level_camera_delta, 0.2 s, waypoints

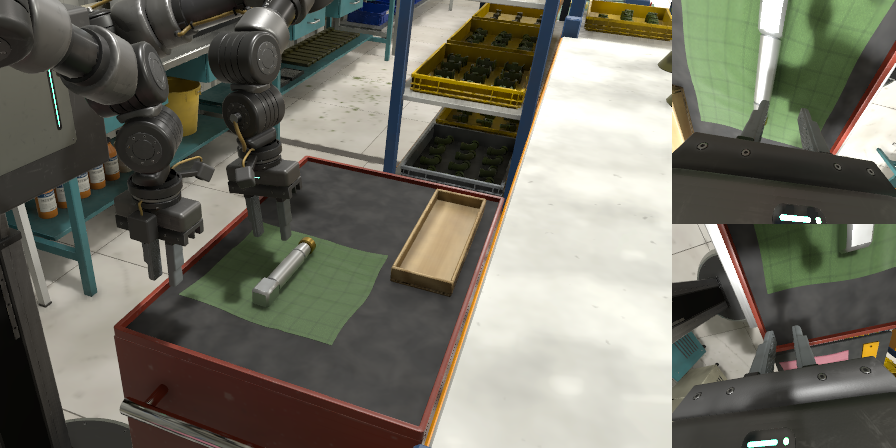R -219 519 724, 0 100 -1, 92 -1 -38, 24. L -80 533 879, 14 99 -5, -91 15 38, 42. Base. Camera 596, 3 51 86, 100 -5 0

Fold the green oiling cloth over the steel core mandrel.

R511514532500501500500 L485502560503500508482 B500500500
